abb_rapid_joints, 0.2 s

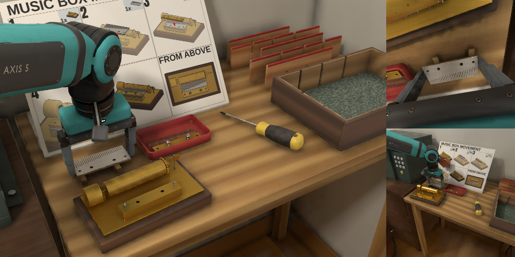R joints -19 8 103 8 64 -51, 693 263 27, 6 13 -99, -92 39 0, 103. Camera 306 -272 524, 64 52 -56, 62 -78 -2
MoveAbsJ [-19.1,7.7,102.9,7.6,63.6,-51.2], vmax, fine, tool0;
g_MoveTo 103.4;

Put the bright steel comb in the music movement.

MoveAbsJ [-19.1,7.6,102.6,7.6,64.0,-51.2], vmax, fine, tool0;
g_MoveTo 89.7;
